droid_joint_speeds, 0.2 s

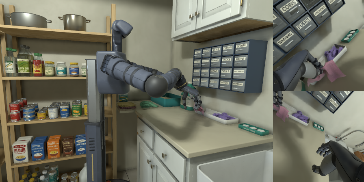R joints 69 43 -73 118 43 -84 67, 527 -129 1067, 0 0 -100, 100 7 0, 43, tips 15 18 124, 21 76 125, 4 76 125, -13 76 122, -28 78 109. L joints 77 44 -96 101 15 -61 89, 660 195 1038, 39 3 -92, -92 -9 -39, 0, tips 15 -36 126, 21 -49 125, 4 -51 126, -13 -47 121, -28 -49 109. Torso joints 807. Base. Camera 288 -1078 1286, -9 99 -13, 100 10 1

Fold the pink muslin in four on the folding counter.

[0.00, 0.00, 0.00, 0.00, 0.00, 0.00, 0.00, 0.55, 0.000, 0.000, 0.000, 0.000, 0.000, 0.000, 0.000, 0.000, 0.000, 0.000, 0.000, 0.000, 0.000, 0.000, 0.000, 0.19, 0.05, 0.08, 0.37, 0.49, -0.35, -0.25, 1.00, 0.000, 0.000, 0.000, 0.000, 0.000, 0.000, 0.000, 0.000, 0.000, 0.000, 0.000, 0.000, 0.000, 0.000, 0.000, 0.000, 0.000, 0.000, 0.00]
